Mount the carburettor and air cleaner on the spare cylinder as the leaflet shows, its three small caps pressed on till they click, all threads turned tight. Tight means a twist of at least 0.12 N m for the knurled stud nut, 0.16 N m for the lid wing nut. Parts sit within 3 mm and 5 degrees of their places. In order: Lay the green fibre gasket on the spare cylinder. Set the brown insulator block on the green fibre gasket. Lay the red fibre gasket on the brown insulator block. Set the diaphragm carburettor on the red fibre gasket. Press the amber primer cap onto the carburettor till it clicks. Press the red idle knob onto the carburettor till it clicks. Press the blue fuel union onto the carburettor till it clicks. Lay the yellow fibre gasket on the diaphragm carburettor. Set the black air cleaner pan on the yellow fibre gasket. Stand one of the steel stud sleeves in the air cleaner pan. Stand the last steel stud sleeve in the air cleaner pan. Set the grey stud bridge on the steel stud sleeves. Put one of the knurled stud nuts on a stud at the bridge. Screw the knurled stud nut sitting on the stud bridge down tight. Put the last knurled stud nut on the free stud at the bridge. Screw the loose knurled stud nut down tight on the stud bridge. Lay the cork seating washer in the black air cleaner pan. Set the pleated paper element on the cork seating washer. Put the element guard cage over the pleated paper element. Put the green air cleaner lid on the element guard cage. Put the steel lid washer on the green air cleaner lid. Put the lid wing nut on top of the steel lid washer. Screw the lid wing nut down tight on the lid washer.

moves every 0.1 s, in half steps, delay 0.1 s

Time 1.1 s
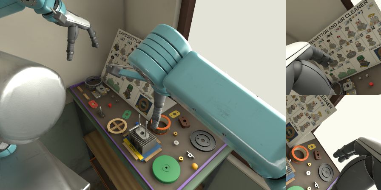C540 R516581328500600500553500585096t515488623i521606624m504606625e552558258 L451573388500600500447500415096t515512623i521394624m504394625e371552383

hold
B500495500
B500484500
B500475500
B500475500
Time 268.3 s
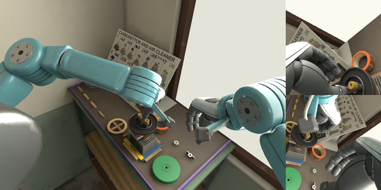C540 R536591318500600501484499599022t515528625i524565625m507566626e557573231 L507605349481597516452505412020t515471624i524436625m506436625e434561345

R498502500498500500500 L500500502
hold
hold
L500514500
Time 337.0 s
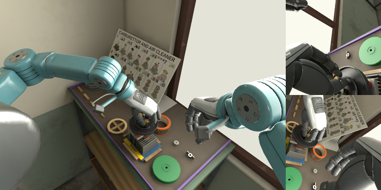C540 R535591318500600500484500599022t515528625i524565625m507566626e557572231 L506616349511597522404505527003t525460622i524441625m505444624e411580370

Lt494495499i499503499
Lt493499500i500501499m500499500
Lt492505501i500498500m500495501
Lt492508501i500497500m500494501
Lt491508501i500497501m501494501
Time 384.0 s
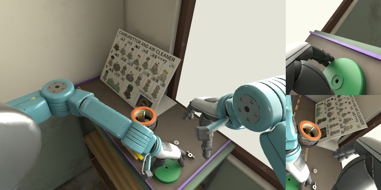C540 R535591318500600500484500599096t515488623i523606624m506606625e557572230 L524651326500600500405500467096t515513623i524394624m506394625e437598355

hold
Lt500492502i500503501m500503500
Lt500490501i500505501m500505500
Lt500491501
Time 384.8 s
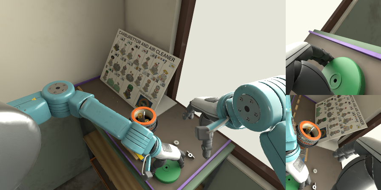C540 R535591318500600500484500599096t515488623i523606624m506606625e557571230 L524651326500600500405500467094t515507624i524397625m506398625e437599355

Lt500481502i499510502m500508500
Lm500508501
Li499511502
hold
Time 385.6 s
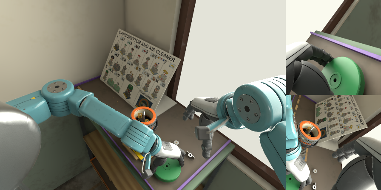C540 R535591318500600500484500599096t515490624i523601625m506603625e557572230 L524647326500600500405500467092t515505624i524398625m506398625e437598355

Rt500513500i500489500m500488500 L466408491e484446513
Rt500512500i500488500m500488500 L443410487e469424519
Rt500513500i500487500m500488500 L426420481e453424526
Rt500513500i500488500m500488500 L411434478e449442526
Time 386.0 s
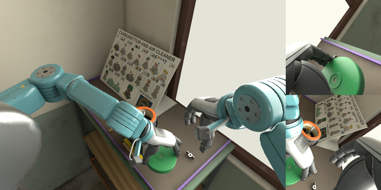C540 R535591318500600500484500599064t515506624i523584625m506587625e557572230 L515629324501600500406501467092t515505624i524398625m506398626e433586358

Rt500512500i500488500m500488500 L404442479e444458529
Rt500510500i500490500m500488500 L406440497e440462528
Rt500509500i500495500m500490500 L420434519
Rt500504500i500497500m500495500 L457434551
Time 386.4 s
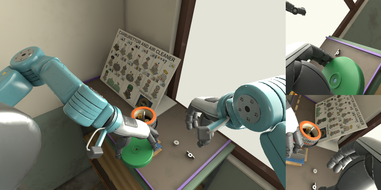C540 R535591318500600500484500599036t515520624i523570625m506572625e557572230 L496615322501600500405501467092t515505624i524398625m506398626e421575364

Rt500503500m500497500 L498438577e462498518
Rt500499500m501500500 L529448593
Rt500504499i500498499m500498499 L544462596
Rt500502500i500499500m500499500 L545482590
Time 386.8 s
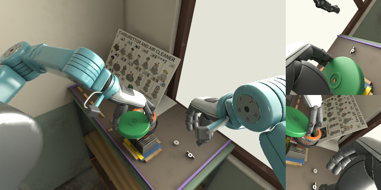C540 R535591318500600500484500599030t515523624i523568625m506568625e557572231 L496603339500600500405500467092t515505624i524398625m506398626e412574368

Rt500503500i500498500 L539506579500500498500
Rt500507499i500497500m500497500 L527528552
Rt500501500i501501500m500501500 L512538522
Rt500499500m500501500 L503526506
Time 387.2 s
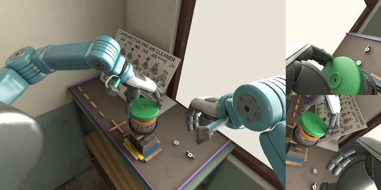C540 R535591318500600500484500599022t515528624i523566625m506566625e557572231 L503605353500600499405500468092t515505624i524398625m506398626e414577368

Ri500502500
hold
hold
L502504500502498502500
L502506500504498501500
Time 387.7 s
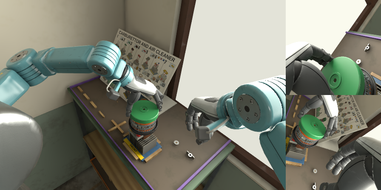C540 R535591318500600500484500599027t515526624i524568625m506568625e557572231 L503607353501600499405500467092t515505624i524398625m506398626e413579369

L502508498504500501500
L500508498
L500508500
L500508500
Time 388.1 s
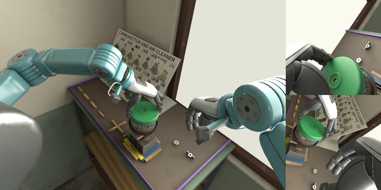C540 R535591318500600500484500599027t515526624i524568625m506568625e557572231 L503609353500600502406500467092t515505624i524398625m506398626e414579369

L500506500
hold
hold
L500510500
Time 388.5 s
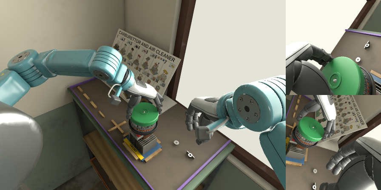C540 R535591318500600500484500599027t515526624i524568625m506568625e557572231 L503610353500600502406500467092t515505624i524398625m506398626e414580369

L500518500
L498514500
hold
hold
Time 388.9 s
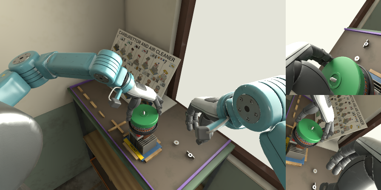C540 R535591318500600500484500599027t515526624i524568625m506568625e557572231 L503612353500600502406500467092t515505624i524398625m506398626e414582369

hold
Lt500491501i499505501m501504500
Lt499500500i500501500m500501500
Lt500501500i500499500m500499500
Lt500501500i500498500m500498500
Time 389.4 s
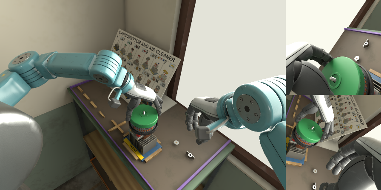C540 R535591318500600500484500599027t515526624i524568625m506568625e557572231 L503613353500600502406500467093t515506624i524398625m506398625e414582369

Lt500501500i500498500m500497500
Lt500502500i500498499
Lt500505499m500498500
hold
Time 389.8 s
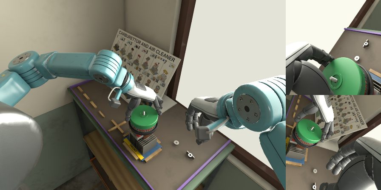C540 R535591318500600500484500599027t515526624i524568625m506568625e557572231 L503612353500600502406500467096t515508624i524395625m506395625e414582369

hold
Li500497499
Li500496499
hold
hold
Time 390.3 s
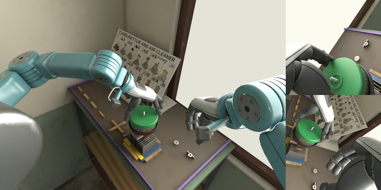C540 R535591318500600500484500599027t515526624i524568625m506568625e557572231 L503612353500600502406500467096t515512623i524395625m506394625e414582369

Li499500500
Li500501500
hold
hold
hold
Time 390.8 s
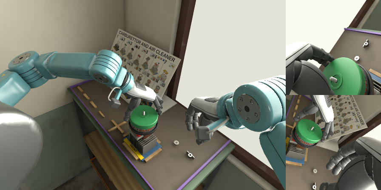C540 R535591318500600500484500599027t515526624i524568625m506568625e557572231 L503612353500600502406500467096t515512623i524394624m506394625e414582369

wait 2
R502512510 L498488502500508500500e494488499
R506532523500502500500 L495468509500520500500e486488502
R508554539 L482452527500530500500e475494508
R513574555500504500500 L466452552498540500500e462500514
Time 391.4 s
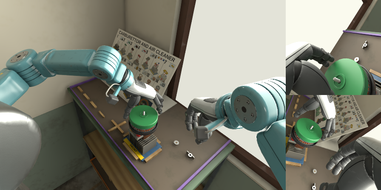C540 R536594320500600500485500599027t515526624i524568625m506568625e557572232 L503609354500600502404500474096t515512623i524394624m506394625e412580369

R514584565500504500500 L452454568498542500500e458506517
R513590567500504500500 L443460578498536500500e458506515
R515592569500506500500 L442468584500532500500
R515592569502506500500 L440470584500528500500
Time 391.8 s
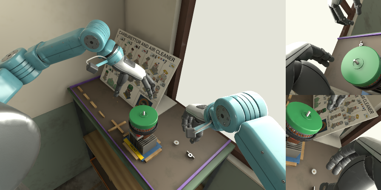C540 R538612333500600499487501599027t515526624i523568625m506568625e559575240 L493599367500600501400500502096t515512623i524394624m506394625e404581373

R514590565502504500500 L442476582500528502500
R514586563502504500500 L445478577500530502500
R513574557502504500500 L454480566500530500500
R509558543502504500500 L464484552500524500500
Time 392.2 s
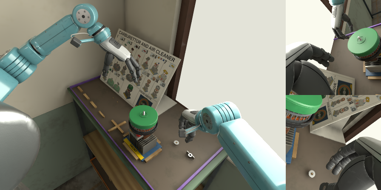C540 R541631347500600499491501600027t515526624i523568625m506568625e559581253 L480594385500600500403500524096t515512623i524394624m506394625e399581374

R506538527 L477490532500514502500
R504516512502502498500 L490494514502506502500
hold
L500500500
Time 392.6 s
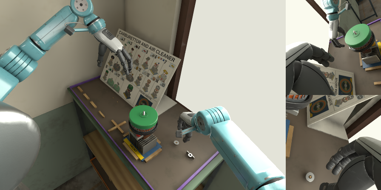C540 R543640354500600500493500600027t515526624i523568625m506568625e558585259 L475591392500600500407500536096t515512623i524394624m506394625e401579373

hold
hold
R500500500
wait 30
R486526500e499502506
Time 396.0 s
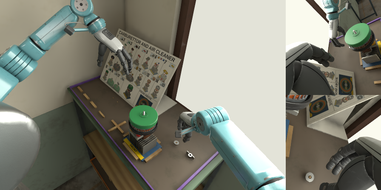C540 R543640354500600500493500600027t515526624i523568625m506568625e558585259 L475591392500600501406500535096t515512623i524394624m506394625e401579373

R473550498e499510508
R475554498e500516510
R484542499e501514504
R492526499
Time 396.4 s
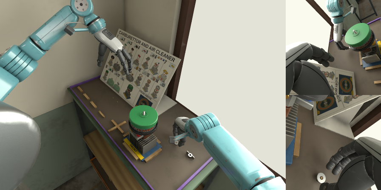C540 R539648353501600500493500600027t515526624i523568625m506568625e558587260 L475591392500600501406500535096t515512623i524394624m506394625e401579373

hold
hold
R500500500t500502500i500498500m500498500
Rt500504500i500496500m500496500
Rt500504500m500496500
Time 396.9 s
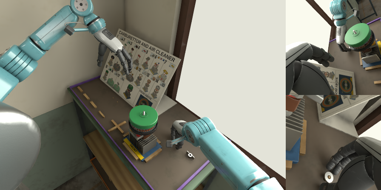C540 R538651353500600500493500600026t515526624i523567625m506568625e558588261 L475591392500600501406500535096t515512623i524394624m506394625e401579373

Rt500504500i500496500m500496500
Rt500503500i500496500m500496500
Rt500503500i500496500m500496500
Rt500503500i500496500m500495500
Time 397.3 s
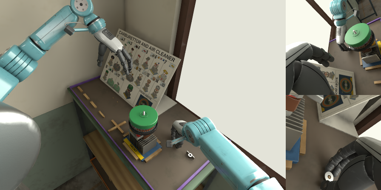C540 R538651353500600500493500600017t515531624i524562625m506563625e558588261 L475591392500600501406500535096t515512623i524394624m506394625e401579373

Rt500499500i500496500m501500500
Rt500501500i500499500m500499500
Rt500505499m500498499
Rt500508498i500499499m499497499
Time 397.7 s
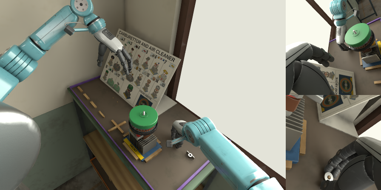C540 R538651353500600500493500600015t515530624i524559626m507561625e558588261 L475591392500600501406500535096t515512623i524394624m506394625e401579373

Rt500506498
Rt500506499i499497499m500496499
hold
Rt501505499i499496499
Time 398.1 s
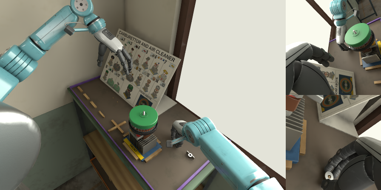C540 R538651353500600500493500600012t515533624i524560625m506560625e558588261 L475591392500600501406500535096t515512623i524394624m506394625e401579373

hold
Rt501506498
hold
R500502500
